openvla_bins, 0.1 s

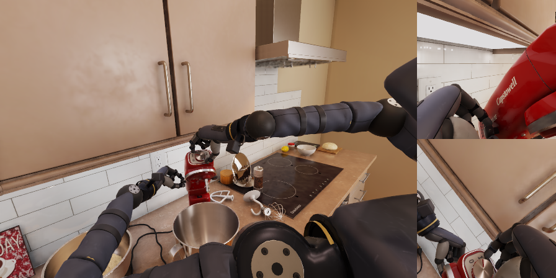R -25 51 620, -32 70 64, -81 -56 21, 25, tips 15 19 124, 15 75 125, 6 43 74, -10 41 66, -22 39 59. L -103 162 747, 70 39 60, 19 71 -68, 6, tips 15 -32 124, 16 -60 125, 6 -45 63, -10 -43 56, -22 -42 51. Camera 650, -5 -96 -28

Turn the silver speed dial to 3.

127 128 128 134 120 115 66 128 128 128 128 128 128 128 128 128 128 128 128 128 128 128 128 128 128 128 128 128 0 128 128 128 128 128 128 128 128 128 128 128 128 128 128 128
